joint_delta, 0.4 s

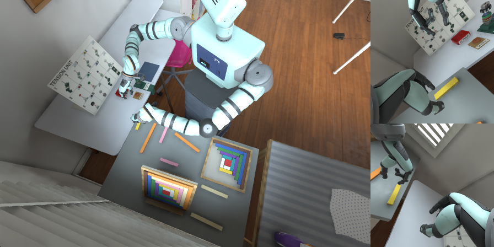R joints 33 67 -24 126 74 -96 81, 469 -281 132, -1 0 -100, 100 0 -1, 18, tips 12 18 105, 12 61 106, 6 36 62. L joints 74 12 -62 70 74 -67 34, 520 -136 65, -3 1 -100, -57 82 3, 19, tips 12 -17 104, 13 -62 106, 5 -36 62. Torso joints 243. Base. Camera 623 330 940, -29 -29 -91, -70 72 0

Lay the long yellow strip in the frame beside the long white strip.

R501499500500500499501500t500499500i500500500m500500500 L495425495372484588373499t500501500i500501499m500500500 B500500500
